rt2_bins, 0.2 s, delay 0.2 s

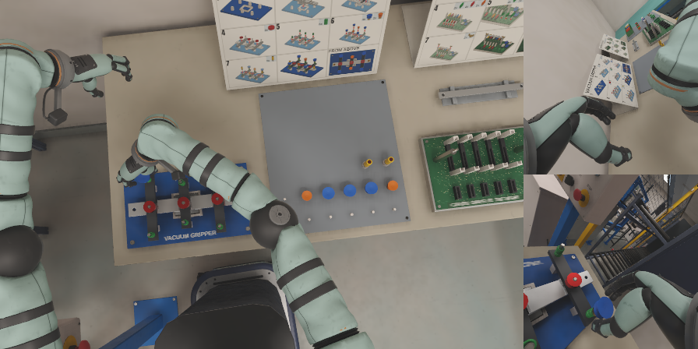R 508 138 102, 0 0 -100, -26 97 0, 41, tips 12 12 104, 20 66 106, 6 67 105. L 662 124 296, 0 0 -100, -49 87 0, 50, tips 13 -8 105, 20 -71 106, 5 -71 106. Base. Camera 308 -125 1042, 17 -2 -99, -15 -99 0

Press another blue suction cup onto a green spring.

0 121 95 134 128 129 133 114 128 128 128 128 128 128 128 128 128 128 128 128 128 128 128 97 128 128 128 128 128 128 128 128 128 128 128 128
